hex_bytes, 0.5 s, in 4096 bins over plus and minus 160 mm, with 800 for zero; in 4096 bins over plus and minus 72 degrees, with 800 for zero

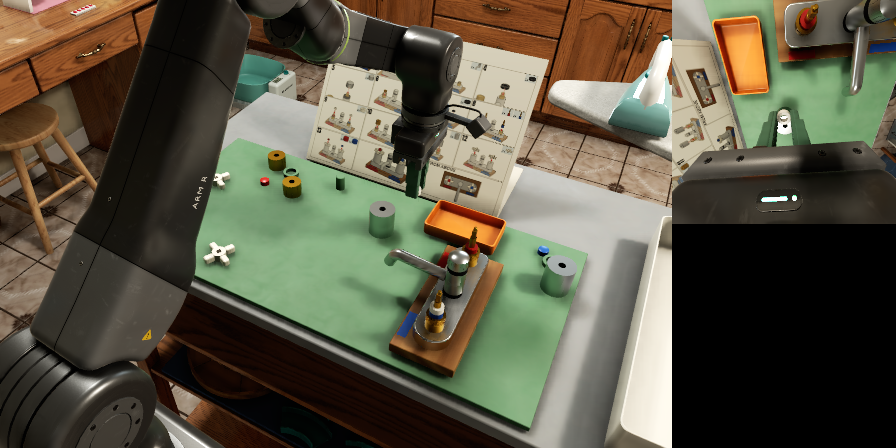R 130 577 751, -1 100 0, -48 0 -88, 18. Base. Camera 715, 0 66 75, 100 0 0

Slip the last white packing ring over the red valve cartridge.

CEF9BB6F2800800800FFD800800800
